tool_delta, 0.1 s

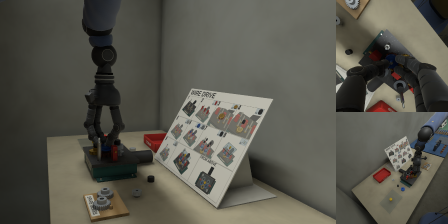R -195 217 868, 1 100 0, -90 1 44, 12, tips 0 -18 176, 15 17 178, -15 16 178. Camera 323, 0 14 99, 100 -3 0

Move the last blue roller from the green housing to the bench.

R501499492500500500488t500513495i500489495m500489495
